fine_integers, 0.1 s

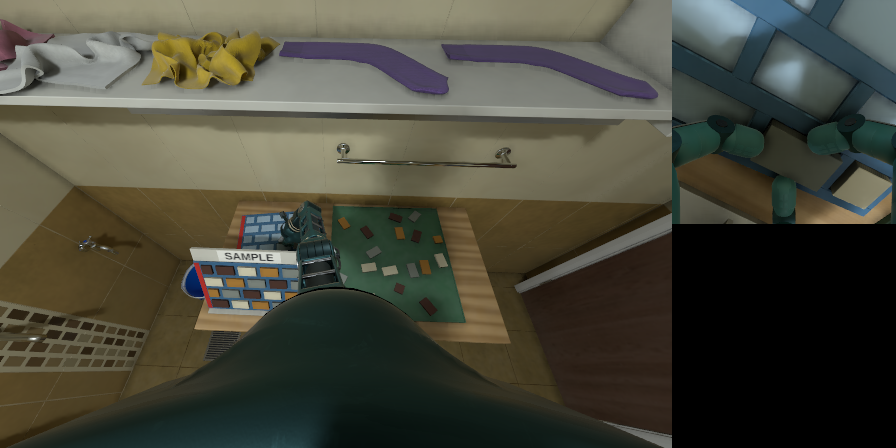R 537 161 14, 0 0 -100, 9 -100 0, 36, tips 0 -25 136, 24 14 137, -24 14 136. Base. Head 0 57. Camera 99 0 863, 54 0 -84, 0 -100 0
53745,16113,1417,-31352,-1412,-49,3643,0,-2468,13576,2374,1370,13655,-2378,1373,13643,0,0,0,11,9997

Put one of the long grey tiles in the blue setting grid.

53752,16111,1333,-31364,-1409,-58,3290,0,-2514,13608,2274,1321,13605,-2278,1323,13590,0,0,-2,38,9999
